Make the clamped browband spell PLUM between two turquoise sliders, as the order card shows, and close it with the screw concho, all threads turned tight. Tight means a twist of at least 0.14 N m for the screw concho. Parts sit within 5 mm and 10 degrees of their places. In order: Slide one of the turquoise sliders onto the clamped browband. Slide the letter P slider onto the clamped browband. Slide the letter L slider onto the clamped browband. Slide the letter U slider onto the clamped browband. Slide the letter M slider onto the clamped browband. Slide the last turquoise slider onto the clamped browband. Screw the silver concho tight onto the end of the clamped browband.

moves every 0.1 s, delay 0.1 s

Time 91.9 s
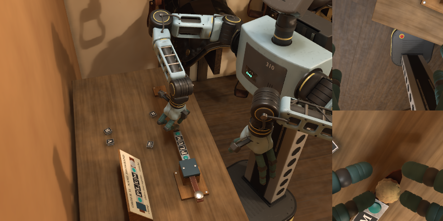C544 R503755489484598512559500581026t519479609i519521609m481521609r481479609e493681553 L561705406500600500445500583112t519566631i519434631m481434631r481566631e635665393

R498500489500431501500
R501500489499431501500e501497513
R504499490499431500500
R506499491499430500500
R508499492499430500500
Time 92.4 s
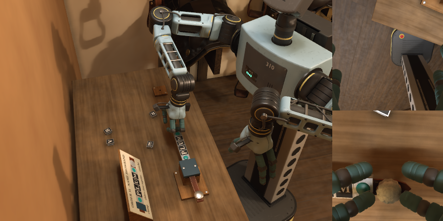C544 R502755483481598492461500592026t519479609i519521609m481521609r481479609e493680559 L561705406500600500445500583112t519566631i519434631m481434631r481566631e635665393

R509500494499431500500
R510500496500431500500e501503511
R511500498500431500500e501501507
R512499500499430500500e501501503
R512499502499430500500
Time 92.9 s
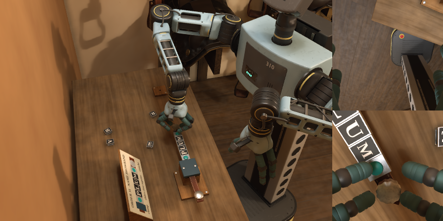C544 R507755480499598480400500503026t519479609i519521609m481521609r481479609e493681564 L561705406500600500445500583112t519566631i519434631m481434631r481566631e635665393

R512499504499430500500
R510500507500431500500
R509500509500431500500
R507502510500430500500e498504487
R506505510500434499500e498503485
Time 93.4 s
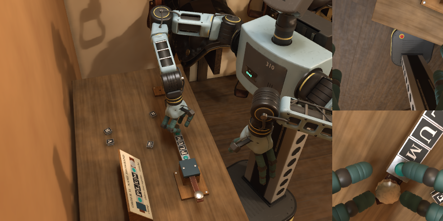C544 R511755483516598487438500422026t519479609i519521609m481521609r481479609e493683564 L561705406500600500445500583112t519566631i519434631m481434631r481566631e635665393

R504504508500453499500e498503489
hold
hold
hold
hold
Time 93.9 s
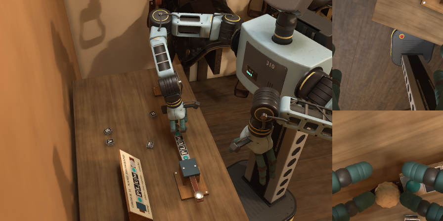C544 R513756485521598499495500400026t519479609i519521609m481521609r481479609e492684560 L561705406500600500445500583112t519566631i519434631m481434631r481566631e635664392

hold
R500500499500507500500t500505500i500495500m500495500r500505500
R500500497500518501500
R498499495500537501500t500505500i500495500r500505500
R497499492500555500500t500503498i500495497m500495497r500506497
